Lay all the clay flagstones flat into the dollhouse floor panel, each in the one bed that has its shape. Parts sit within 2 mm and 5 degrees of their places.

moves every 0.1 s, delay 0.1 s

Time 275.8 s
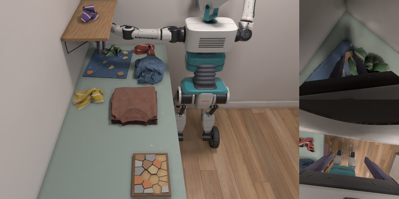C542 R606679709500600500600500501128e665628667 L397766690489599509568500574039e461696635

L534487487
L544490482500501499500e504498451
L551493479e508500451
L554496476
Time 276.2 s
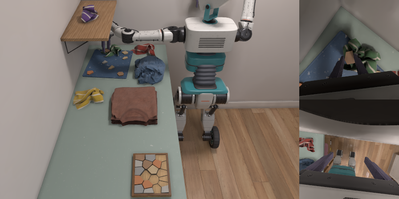C542 R606679709500600500600500501128e665628667 L410760685488599510568501573039e462695617

L553498473500501498500
L552499471
L549499469
L542495466499501498500e521502461
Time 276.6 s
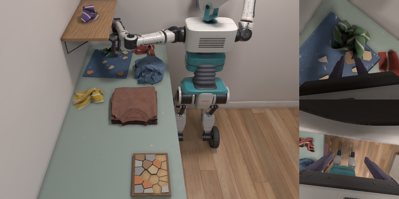C542 R606679709500600500600500501128e665628667 L433758674488599511569500573039e468694597

L534490465499502498500
L522483470
L512478477499501499500
L505481485
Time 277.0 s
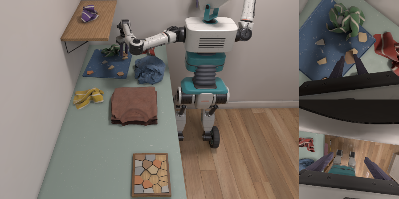C542 R606679709500600500600500501128e665628667 L448754660489599511570500571039e477694581

L502486491
L501492496
hold
hold
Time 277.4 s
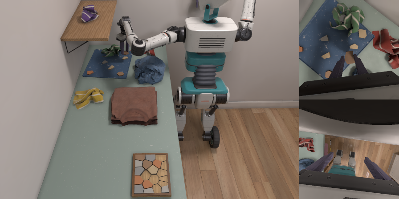C542 R606679709500600500600500501128e665628667 L449747655490599510571500571039e480693578

hold
B498500502
B492500507
L500500499 B483500515
L500500498501500500500 B474499524
